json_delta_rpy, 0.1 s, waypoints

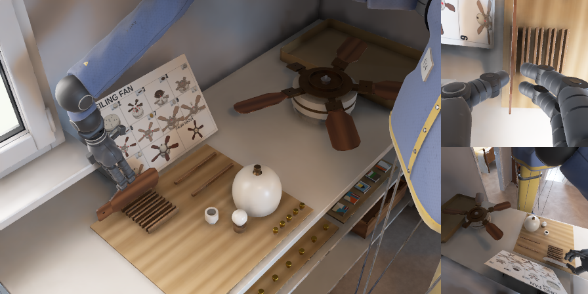R 873 -249 943, -15 -14 -98, -73 68 1, 14, tips 0 -19 176, 15 18 178, -15 17 178. Base. Camera 531 805 1996, 3 -75 -66, -100 -2 -3

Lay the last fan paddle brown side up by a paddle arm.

{"arm": {"position": {"x": -4.9, "y": -5.2, "z": -24.1}, "rotation": {"roll": -0.1, "pitch": 0.0, "yaw": 0.0}, "grip": 0.10, "thumb": {"thumb_x": 0.0, "thumb_y": -0.6, "thumb_z": -0.3}, "index": {"index_x": 0.0, "index_y": -0.5, "index_z": 0.2}, "middle": {"middle_x": 0.0, "middle_y": -0.7, "middle_z": 0.2}}, "base": {"forward": -0.1, "left": -0.1, "turn_left": 0.0}}
